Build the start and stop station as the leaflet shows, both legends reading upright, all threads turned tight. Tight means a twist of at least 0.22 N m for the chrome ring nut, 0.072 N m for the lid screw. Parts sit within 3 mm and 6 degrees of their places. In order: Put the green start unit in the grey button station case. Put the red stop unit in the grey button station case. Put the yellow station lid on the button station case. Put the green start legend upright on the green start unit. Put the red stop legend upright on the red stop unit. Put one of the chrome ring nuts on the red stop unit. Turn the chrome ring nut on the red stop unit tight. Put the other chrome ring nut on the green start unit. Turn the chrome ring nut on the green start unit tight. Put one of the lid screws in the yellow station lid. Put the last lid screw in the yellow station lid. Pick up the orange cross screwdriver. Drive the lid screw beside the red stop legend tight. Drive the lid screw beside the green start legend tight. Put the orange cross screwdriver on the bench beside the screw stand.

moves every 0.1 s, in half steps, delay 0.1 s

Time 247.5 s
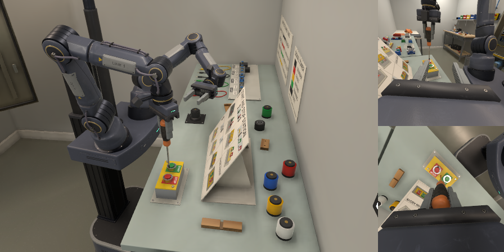C532 R475635452500600500432500574032e399558467 L496636517445508417416500555056e501609636

R493498525500406500500
R489498524501408498500
R489498524501408498500
R493498525500408500500
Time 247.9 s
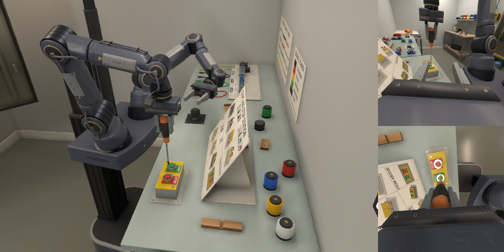C532 R473635457500600500401500515032e397558467 L496636517445508417416500555056e501609636

R495498526500406500500
R493500525500408500500
R491502524500406500500
R494502523500408500500
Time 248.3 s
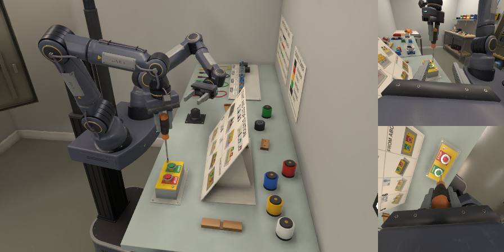C532 R472635462500600500412500452032e396558468 L496636517445508417416500555056e501609636

R492504523501414498500
R492506523501424498500
R494512523500442500500
R492518523500458500500
